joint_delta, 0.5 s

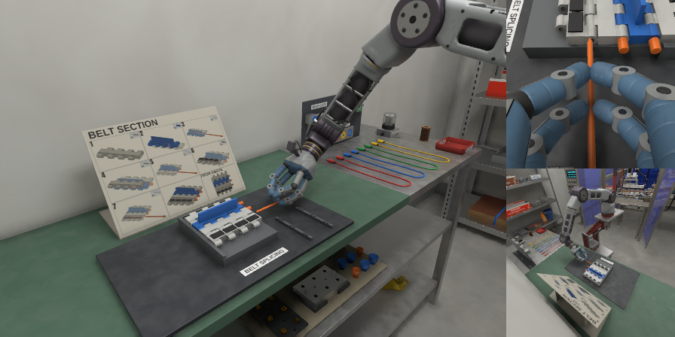R joints 85 69 76 -117 -64 129, 413 -619 70, 79 15 -59, 18 -98 0, 0, tips 18 -6 146, 18 7 146, -18 9 147, -18 -9 147. Torso joints 584. Base. Camera 841 39 490, -44 -81 -39, -87 49 -3

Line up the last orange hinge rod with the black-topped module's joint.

R485505497506514504500t500502499i500496499m500494497r500506497
